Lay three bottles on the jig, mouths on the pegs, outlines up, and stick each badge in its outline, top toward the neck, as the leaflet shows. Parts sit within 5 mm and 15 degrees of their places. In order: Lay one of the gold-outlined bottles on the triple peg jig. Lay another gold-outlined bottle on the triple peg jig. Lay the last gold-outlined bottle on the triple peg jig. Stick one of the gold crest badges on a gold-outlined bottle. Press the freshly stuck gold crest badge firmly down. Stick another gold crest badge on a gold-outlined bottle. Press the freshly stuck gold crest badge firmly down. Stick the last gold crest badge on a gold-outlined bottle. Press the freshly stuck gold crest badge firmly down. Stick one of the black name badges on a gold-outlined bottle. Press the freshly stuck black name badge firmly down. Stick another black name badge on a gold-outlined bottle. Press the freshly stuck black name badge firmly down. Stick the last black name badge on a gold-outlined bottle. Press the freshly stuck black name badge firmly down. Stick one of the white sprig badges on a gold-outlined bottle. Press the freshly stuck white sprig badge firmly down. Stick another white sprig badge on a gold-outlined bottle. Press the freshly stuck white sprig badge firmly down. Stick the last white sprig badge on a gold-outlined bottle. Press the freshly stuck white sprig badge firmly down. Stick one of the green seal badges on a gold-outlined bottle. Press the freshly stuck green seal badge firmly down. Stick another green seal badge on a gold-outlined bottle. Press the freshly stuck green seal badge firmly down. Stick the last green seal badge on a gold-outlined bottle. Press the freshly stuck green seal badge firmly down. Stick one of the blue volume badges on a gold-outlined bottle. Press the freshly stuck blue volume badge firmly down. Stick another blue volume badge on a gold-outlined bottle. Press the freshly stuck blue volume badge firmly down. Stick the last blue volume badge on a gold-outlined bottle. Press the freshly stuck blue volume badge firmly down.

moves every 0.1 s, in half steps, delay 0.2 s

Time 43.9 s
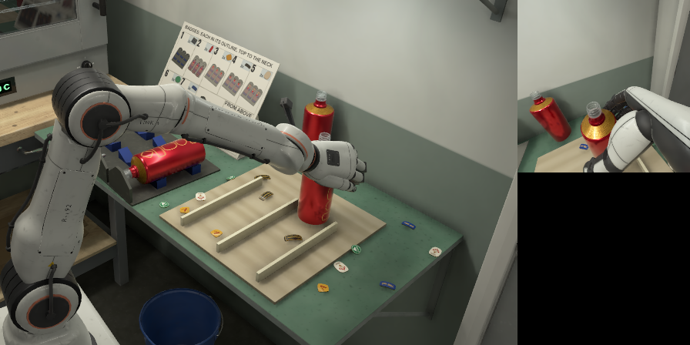C533 R553699561492571570599500512116t521497677i530634678m505635678r482636672l461636651e443615462

hold
R497498499
hold
hold
R497498499
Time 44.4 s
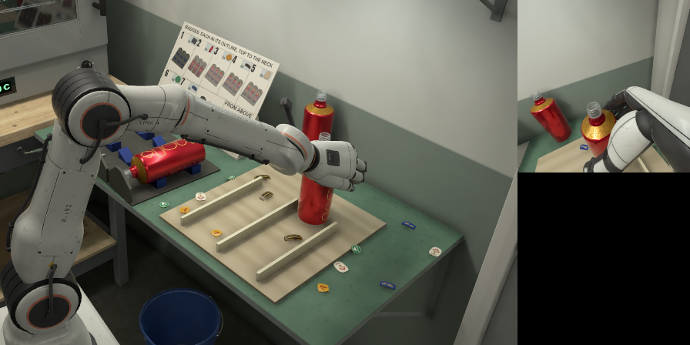C533 R553698561492570571599500512116t521497677i530634678m505635678r482636672l461633653e443615462

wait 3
R500498500497490499500
R501496502493480499500
R505496502494462501500
R507498501498448501500
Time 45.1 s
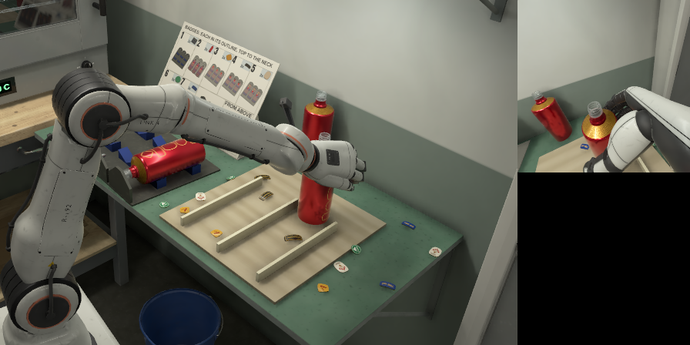C533 R553698562490571570599499515116t521497677i530634678m505635678r482636672l461633653e444615462

R510504498506442504500
R510508498518442509500
R512514497524450518500
R515520495528458522500
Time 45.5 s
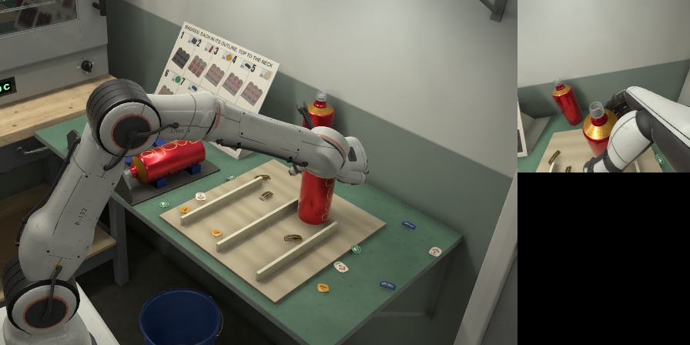C533 R553699562466572560588501548116t521497677i530634678m505635678r482636672l461633653e458621465

R514522496527464525500t500504500i500495500m501496500r500495500l500496502
R512524497525470526500t500509500r500494500
R510526498522474527500t500504500i500495500m500496500r500494500
R506526499522476527500t500504500i500495500m500495500r500495500
